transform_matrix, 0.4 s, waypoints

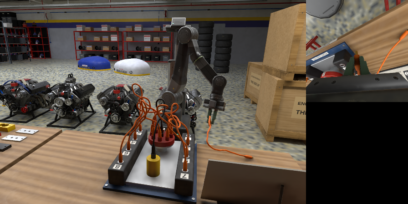R 357 252 149, 38 -15 -91, 38 93 0, 14. Base. Camera 1448 170 577, -93 -21 -29, -22 98 1
matrix: -0.845 0.375 0.381 0.357 0.344 0.927 -0.150 0.252 -0.409 0.004 -0.912 0.149; gripper: 0.014
base: 0.000 0.000 0.000

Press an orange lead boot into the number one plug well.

matrix: -0.677 0.375 0.634 0.377 0.273 0.927 -0.257 0.170 -0.684 -0.001 -0.730 0.157; gripper: 0.000
